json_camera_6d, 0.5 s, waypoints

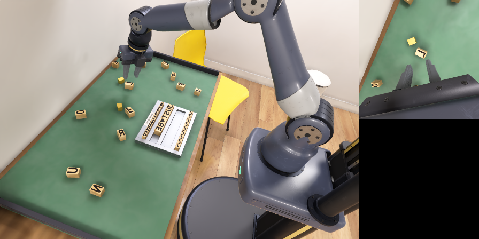R -182 -169 848, -33 59 74, 80 -24 55, 34. Base. Camera 627, 15 -67 -73
{"arm": {"position": [-0.182, -0.169, 0.848], "rotation": [-0.503, -0.773, 0.387, 0.799, -0.244, 0.549], "gripper": 0.034}, "base": [0.000, 0.000, 0.000]}

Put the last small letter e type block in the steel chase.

{"arm": {"position": [-0.250, -0.248, 0.930], "rotation": [-0.771, -0.637, 0.005, 0.472, -0.567, 0.675], "gripper": 0.034}, "base": [0.000, 0.000, 0.000]}
